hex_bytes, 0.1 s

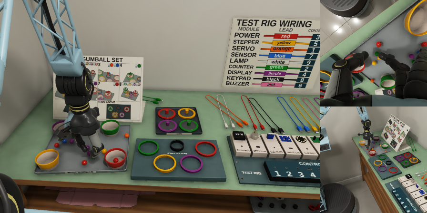R -249 604 640, 0 100 0, -80 0 61, 27, tips 0 -26 176, 30 123 159, 0 24 178, -30 123 158. Camera 679, 1 54 84, 100 -1 0

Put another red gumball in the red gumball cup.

83883D8308037F7849D1D800800800800800800800800800800800800
